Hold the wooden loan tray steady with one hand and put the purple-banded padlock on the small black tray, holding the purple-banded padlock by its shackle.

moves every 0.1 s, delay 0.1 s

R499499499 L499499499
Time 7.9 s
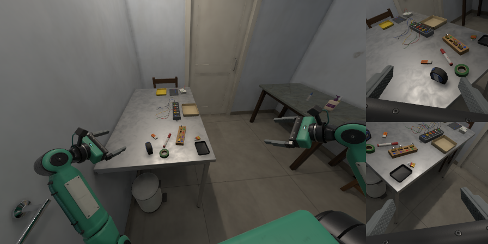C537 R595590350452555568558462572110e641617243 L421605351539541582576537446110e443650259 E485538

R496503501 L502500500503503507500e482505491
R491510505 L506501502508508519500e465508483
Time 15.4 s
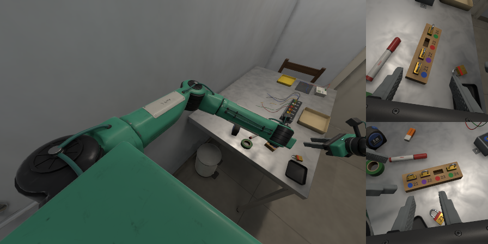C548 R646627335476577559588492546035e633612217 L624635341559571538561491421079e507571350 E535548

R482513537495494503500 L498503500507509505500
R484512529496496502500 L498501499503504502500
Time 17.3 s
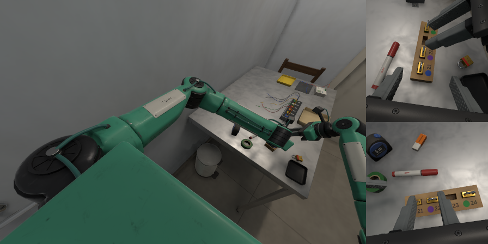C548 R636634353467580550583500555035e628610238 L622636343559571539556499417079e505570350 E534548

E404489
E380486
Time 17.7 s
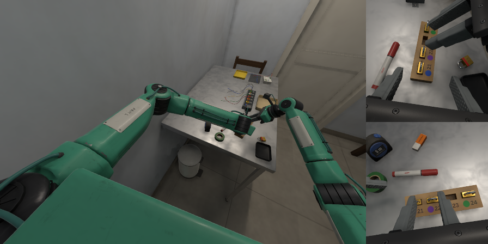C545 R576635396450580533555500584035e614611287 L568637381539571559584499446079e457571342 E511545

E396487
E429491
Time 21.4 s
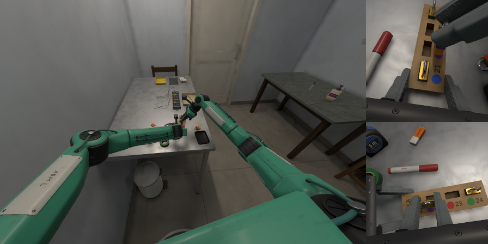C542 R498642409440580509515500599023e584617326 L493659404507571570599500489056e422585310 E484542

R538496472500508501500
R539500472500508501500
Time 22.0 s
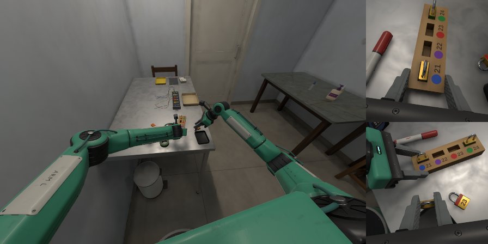C542 R523643393442579520533500595023e611621308 L493659404507571570599500489056e422585310 E484542

R514515489
R506513494
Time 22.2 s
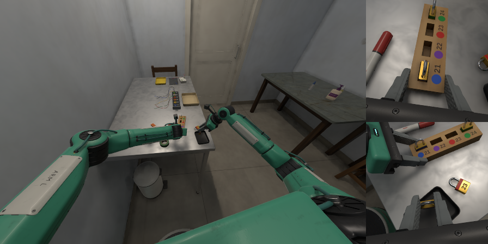C542 R527646389443579522536500593023e614622304 L493659404507571570599500489056e422585311 E484542

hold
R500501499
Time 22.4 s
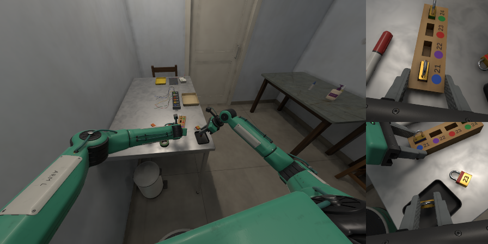C542 R528649389443579522536500593023e614622303 L493659404507571570599500489056e422585311 E484542

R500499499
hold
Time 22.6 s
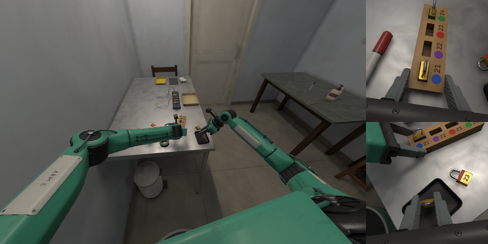C542 R529649389443579522536500593023e614622303 L493659404507571570599500489056e422585310 E484542

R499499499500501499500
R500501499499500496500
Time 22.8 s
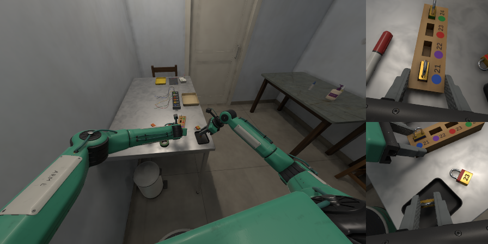C542 R529649389444580522537500593023e614622303 L493659404507571570599500489056e422585311 E484542

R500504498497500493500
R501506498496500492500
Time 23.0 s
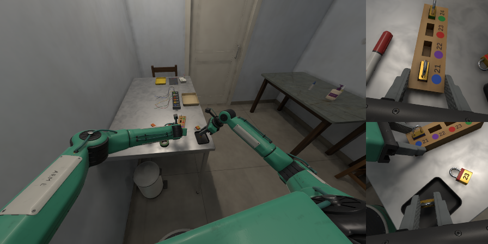C542 R529651389448583520537500593023e613622304 L493659404507571570599500489056e422585311 E484542

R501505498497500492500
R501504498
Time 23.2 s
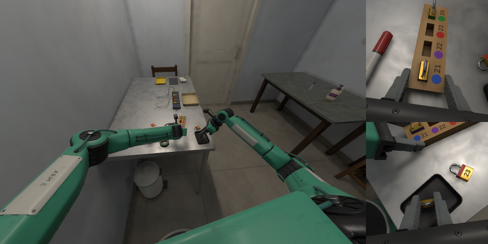C542 R529652388453586518537501593023e612621306 L493659404507571570599500489056e422585310 E484542

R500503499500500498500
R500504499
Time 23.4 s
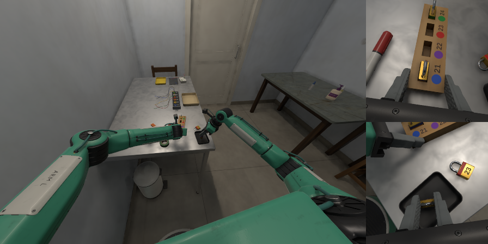C542 R529653388454587518537500593023e612621307 L493659404507571570599500489056e422585310 E484542

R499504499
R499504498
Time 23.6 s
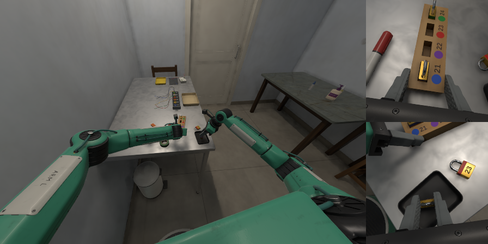C542 R529654389454587518536500593023e612621306 L493659404507571570599500489056e422585310 E484542

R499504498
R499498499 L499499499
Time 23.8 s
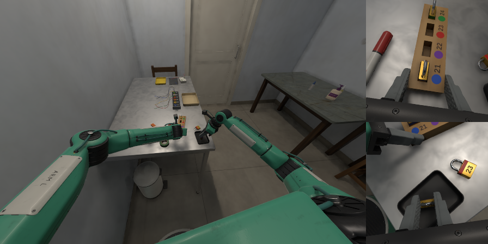C542 R529655388454587518537500593023e612622306 L493659404507571570599500489056e422585311 E484542

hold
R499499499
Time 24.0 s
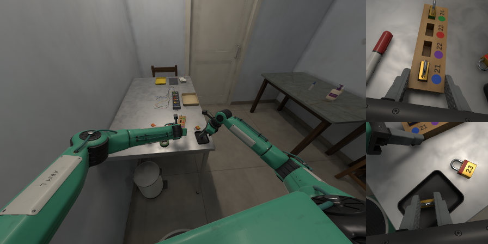C542 R529655388454587518537500593023e611621306 L493659404507571570599500489056e422585311 E484542

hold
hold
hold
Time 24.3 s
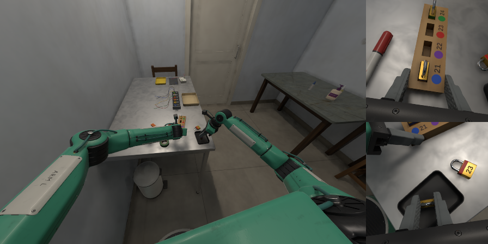C542 R529655388454587518537500593023e612622306 L493659404507571570599500489056e422585311 E484542

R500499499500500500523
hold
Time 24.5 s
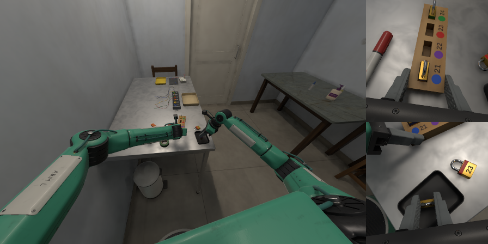C542 R529655388454587518537500593026e612621306 L493659404507571570599500489056e422585310 E484542

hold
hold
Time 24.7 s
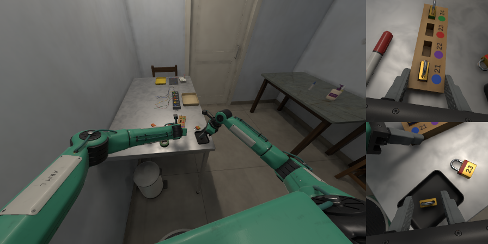C542 R529655388454587518537500593046e612621306 L493659404507571570599500489056e422585310 E484542

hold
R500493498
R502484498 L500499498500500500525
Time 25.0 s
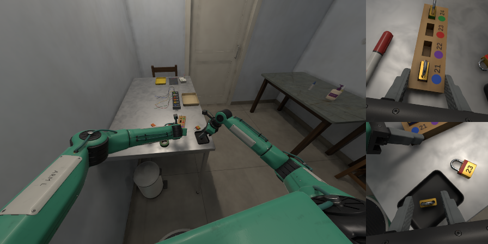C542 R529655388454587518537500593046e612621306 L493659404507571570599500489056e422585310 E484542

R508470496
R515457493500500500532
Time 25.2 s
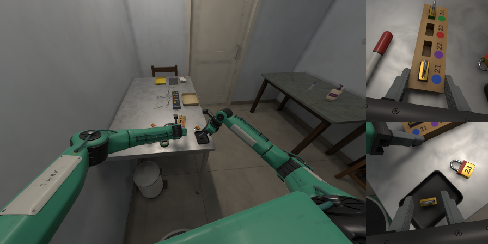C542 R530650388454587518536500593046e614619306 L493659404507571570599500490074e422585310 E484542

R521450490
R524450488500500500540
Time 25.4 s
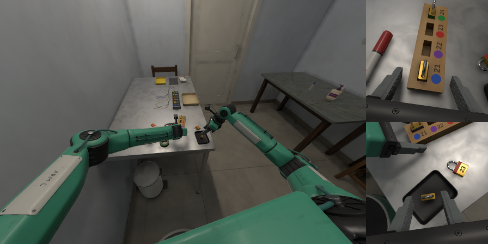C542 R534640386454587518537500593056e618615306 L493659404507571570599500489081e422585310 E484542

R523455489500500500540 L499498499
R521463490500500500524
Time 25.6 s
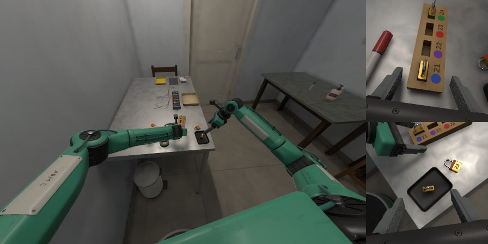C542 R540630384454587518537500593096e622611306 L493659404507571570599500489081e422584310 E484542

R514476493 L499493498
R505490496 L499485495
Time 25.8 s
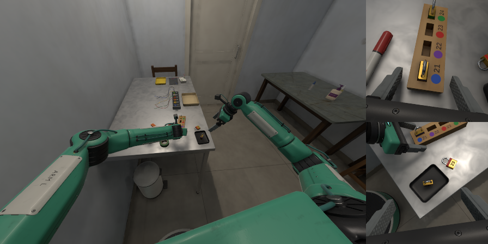C542 R544623383454587519537500593110e625608305 L493659404507571570599500489081e422584311 E484542

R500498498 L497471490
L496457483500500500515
